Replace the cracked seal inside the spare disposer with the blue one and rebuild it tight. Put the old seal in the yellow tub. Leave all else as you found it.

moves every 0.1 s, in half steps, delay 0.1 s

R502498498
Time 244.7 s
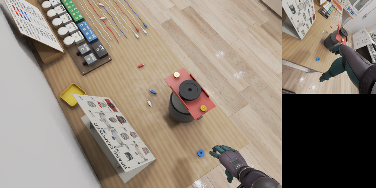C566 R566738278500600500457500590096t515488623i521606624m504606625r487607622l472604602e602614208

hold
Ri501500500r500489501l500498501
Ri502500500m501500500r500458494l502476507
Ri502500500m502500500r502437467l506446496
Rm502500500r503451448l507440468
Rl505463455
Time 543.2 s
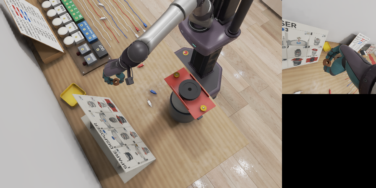C566 R460732371501600500400501505025t515524624i524564625m506564625r490543556l478542551e546681440

hold
hold
hold
hold
R484504517500496500500
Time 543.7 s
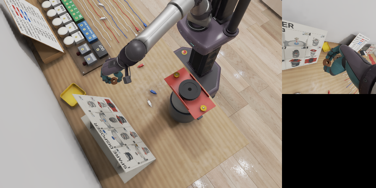C566 R459732371500600500400500505025t515524624i524564625m506564625r490543556l478542551e544681441

R471510530500492502500
R449518550498486504500
R432524566497480506500
R417530579495472508500
R406538584495466510500
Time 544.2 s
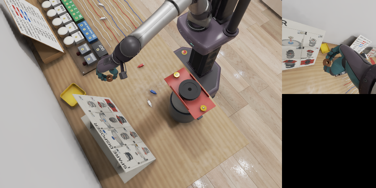C566 R452735377499600500400499498025t515524624i524564625m506564625r490543556l478542551e542680445

R398546583495460512500
R393554579495456512500
R390564565495454512500
R387574550495454514500
R391584531495454514500
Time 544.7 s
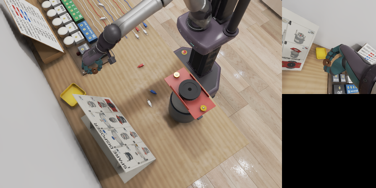C566 R431745393493600496405492470025t515524624i524564625m506564625r490543556l478542551e531679456

R392592515495456514500
R398598495495458512500
R403602481495464510500
R406606472495470508500t502517496m500489496
R410606468495478508500
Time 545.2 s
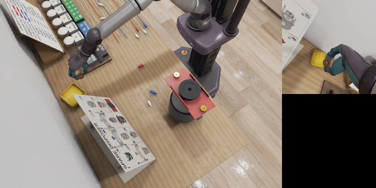C566 R409764394487599491419484443025t515524624i524564625m506564625r490543556l478542551e508695464

R420604469
R432598470
R448584473
R464566479
R479542486
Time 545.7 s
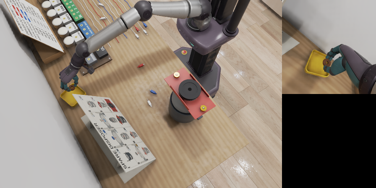C566 R392784388486598488426481436025t516524624i524564625m507564625r490543556l478542551e493724459

hold
hold
hold
hold
hold
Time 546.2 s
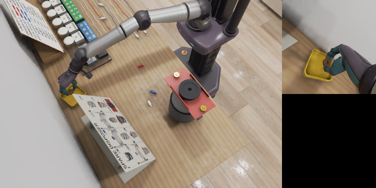C566 R389790386485598487426480436025t516524624i524564625m507564625r490543556l478542551e492733456

hold
hold
R504498502
hold
R504498502
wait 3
R504502498
R505506494
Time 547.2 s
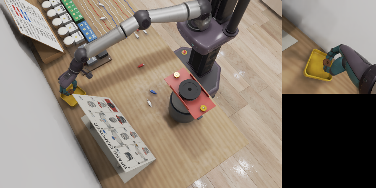C566 R390790386485598487426480436025t516524624i524564625m507564625r490543556l478542551e492732456

R505508492
R505508492
R505508492
R505508490t500517496i499495499m499489495
R505510492
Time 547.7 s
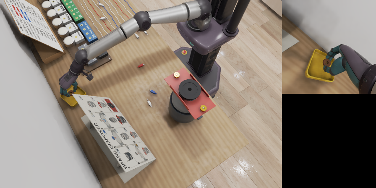C566 R390792384485598487426481436025t516524624i524564625m507564625r490543556l478542551e492734455

R504512496
R502512500
R502514502
R502514502
R502514500
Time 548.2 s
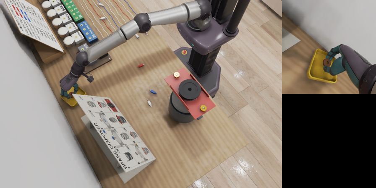C566 R390794383485598488426481436025t516524624i523564625m507564625r490543556l478542551e492736454

R502512502
R502510502
R504506502
R504504502
R504504502
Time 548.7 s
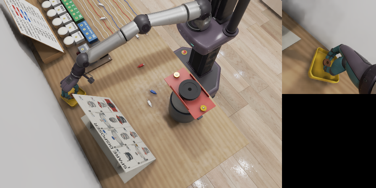C566 R390797383485598487426480436025t516524624i523564625m507564625r490543556l478542551e492738454

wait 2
Rt500509498i500497499m499494497
R502502502t500501500i500499500m500499500
R502500502t500498500i500502500m500502500
R502496500t500496500i500504500m500503500
R504486500t500491500i500511500m500511500r500499502l500499501
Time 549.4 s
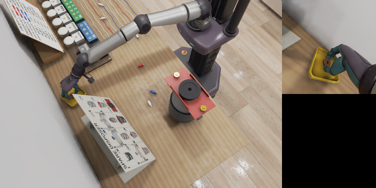C566 R390797383485598487426480436027t516523624i524565625m507566626r490543556l478542551e492738454

R504476502t500489500i500512500m500513499r500497503l501498503
R504464502t499493500i500508500m500508500r500498506l501498506
R502454504t499500500l500499503
R504438502l500500502
R507424507t500503500m500499500r500500502l500500502
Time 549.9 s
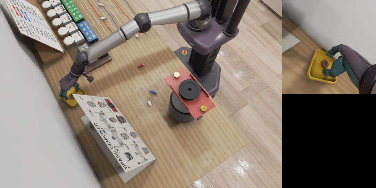C566 R390793383485598487426481436049t515513624i524578625m507578625r490540562l478540556e492735454

R521410516r500500502
R534406529r500500502
R548414542r500500502l501500501
R558428551l501500501
R558446551
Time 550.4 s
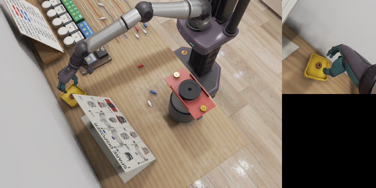C566 R394776387485598487426480436046t515516624i524578625m506577625r490540565l478540558e496718459

R550458543r500500501l500499501
R534474529
hold
hold
R504498502
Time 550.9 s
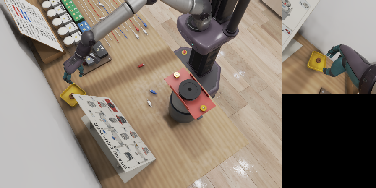C566 R403768394485598487426480436046t515516624i524578625m506577625r490540566l478539559e502702468

hold
hold
hold
hold
hold
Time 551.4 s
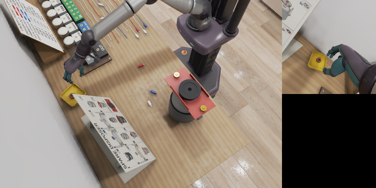C566 R403768395485598487426480436046t515516624i524578625m506577625r490540566l478539559e502701468

hold
hold
hold
hold
hold
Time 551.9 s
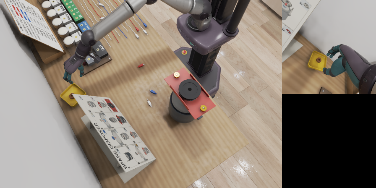C566 R403768394485598487426480436046t515516624i524578625m506577625r490540566l478539559e502702468

done
